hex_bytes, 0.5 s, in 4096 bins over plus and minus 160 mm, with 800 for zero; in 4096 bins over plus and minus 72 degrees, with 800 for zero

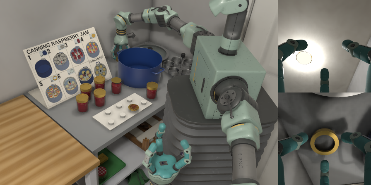R -64 893 1629, 0 100 0, 8 0 -100, 68, tips 0 -42 147, 36 21 147, -36 21 146. L 101 531 538, 0 -100 0, -19 0 98, 72, tips 0 44 146, 38 -22 146, -38 -22 146. Base. Camera 926, 3 58 81, 100 -6 0

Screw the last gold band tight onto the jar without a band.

8028058A18008008009408008417F47BE7DA7F48427DA7F48008008008008008007EC800800800800800800800800800800800800
